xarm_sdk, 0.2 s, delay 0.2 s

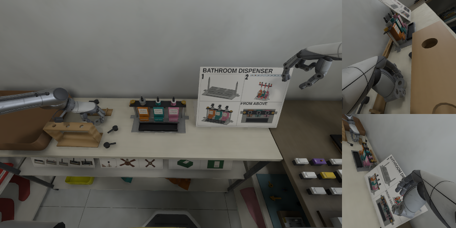R 549 -414 327, 0 0 -100, 82 57 0, 36, tips 14 24 134, 26 77 136, 7 77 135, -11 43 71. L 594 404 12, 0 0 -100, -50 87 0, 25, tips 15 -31 134, 26 -73 135, 6 -71 135, -11 -44 67. Base. Head 1 51. Camera 131 1 653, 63 1 -78, 2 -100 0
right.set_servo_cartesian([549.3, -414.3, 327.3, -179.8, -0.2, 124.7])
right.set_gripper_position(299)
right.move_thumb(14.3, 24.2, 133.7)
right.move_index(25.5, 77.0, 135.5)
right.move_middle(6.6, 76.8, 135.1)
right.move_ring(-10.8, 43.5, 71.0)
left.set_servo_cartesian([594.0, 404.2, 12.2, -179.8, 0.0, -150.1])
left.set_gripper_position(203)
left.move_thumb(15.3, -30.6, 133.7)
left.move_index(25.6, -72.6, 135.0)
left.move_middle(6.5, -70.6, 135.3)
left.move_ring(-10.7, -43.7, 66.6)
base.move(0.0, 0.0, 0.0)
head.move(1.1, 50.7)

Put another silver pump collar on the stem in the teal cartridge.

right.set_servo_cartesian([549.3, -414.2, 327.4, -179.9, -0.3, 124.7])
right.set_gripper_position(300)
right.move_thumb(14.3, 24.9, 133.7)
right.move_index(25.5, 76.8, 135.5)
right.move_middle(7.2, 76.2, 134.8)
right.move_ring(-10.8, 43.3, 71.2)
left.set_servo_cartesian([594.0, 403.3, 19.1, -179.8, 0.0, -150.1])
left.set_gripper_position(81)
left.move_thumb(16.3, -45.5, 129.7)
left.move_index(24.6, -65.0, 133.2)
left.move_middle(6.4, -63.6, 132.4)
left.move_ring(-10.7, -45.0, 61.6)
